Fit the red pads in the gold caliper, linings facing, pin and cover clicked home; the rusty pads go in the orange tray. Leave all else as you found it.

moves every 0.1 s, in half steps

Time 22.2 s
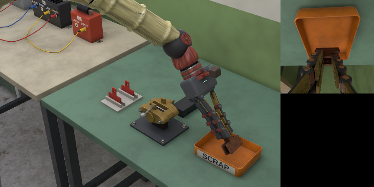C533 R549701501546579459567500575017e432585511

R499534508
R499526504
R498516502
R498504500
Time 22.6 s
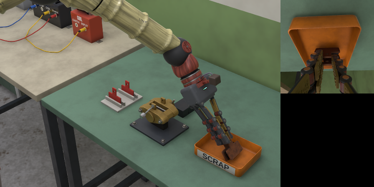C533 R550707502546579459566500575017e434590512

hold
hold
R496500499500500500517
hold
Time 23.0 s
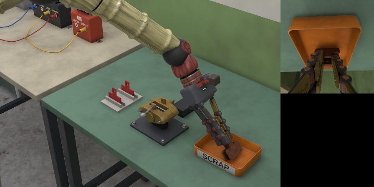C533 R550707502546579459566500575017e434590512

hold
hold
hold
hold
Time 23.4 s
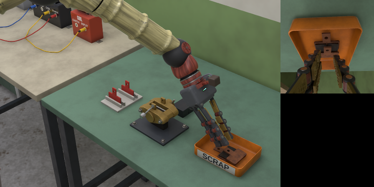C533 R550708502546579459566500575025e434590512

R498494500
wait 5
R496496501
hold
hold
hold
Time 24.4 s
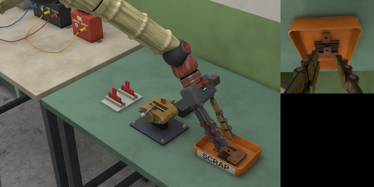C533 R549708502546579459566500575034e434590512

R498476500500500500496
R496456501
R496436501
R494432501500502500500
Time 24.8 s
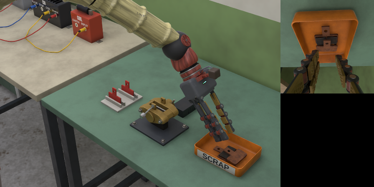C533 R549700503546579459566500575034e432585512

R493434505500504502500
R488442512503508504500
R475454524505514505500
R463460536505522505500
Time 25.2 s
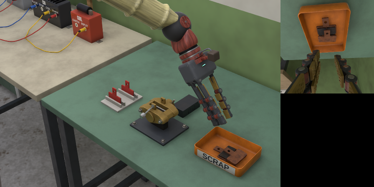C533 R547688505542580458571499571030e429578513

R441476555509534509500
R425488571514544510500
R416496581516550510500
R415500583516552510500
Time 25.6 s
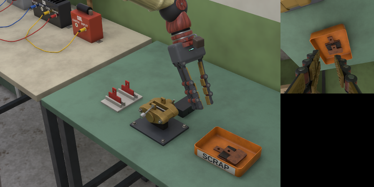C533 R533685519525586456588499547030e426577520

R415500583518552510500
R414498581519552507500
R414498581521552505500
R414498581521552505500
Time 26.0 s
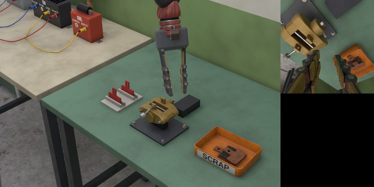C533 R515685537505592462599499511030e423575526

R414498581521552503500
R416500581520552501500
R417498583520552499500
R416498581520552497500
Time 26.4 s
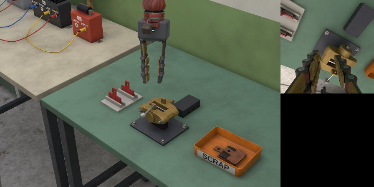C533 R498686555494597476596499473030e417570530

R418498580519552493500
R420498578519552493500
R425502571517548494500
R438510561513540494500
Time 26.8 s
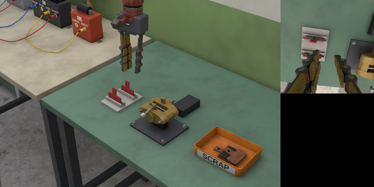C533 R481686572494599491580499440030e407563532

R457526540509528495500
R475538524506516497500
R489544508
R496536501502502500500
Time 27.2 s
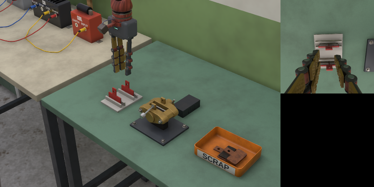C533 R475693579496600495571500430030e405564535

R497520496
R497504496502500500500
hold
hold
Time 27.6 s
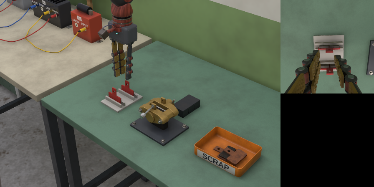C533 R475696579496600496571500429030e406565535

hold
hold
R499496496
R501496496
hold
